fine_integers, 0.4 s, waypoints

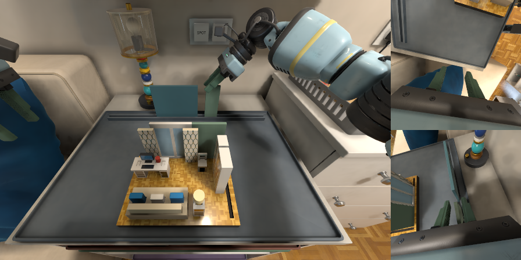R 673 -44 155, 1 64 -77, 100 0 1, 26. L 431 357 197, 1 0 -100, -100 -1 -1, 45. Base. Head 0 45. Camera 223 0 392, 71 0 -71, 0 -100 0
67259,-4421,15479,-18223,-18186,-6668,2621,43116,35669,19715,-22296,22078,-64,4531,0,0,0,3,7868

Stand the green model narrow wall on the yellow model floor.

67259,-4406,14898,-18213,-18188,-6674,2621,43111,35690,19710,-22296,22078,-66,4531,-3,15,1,3,7862
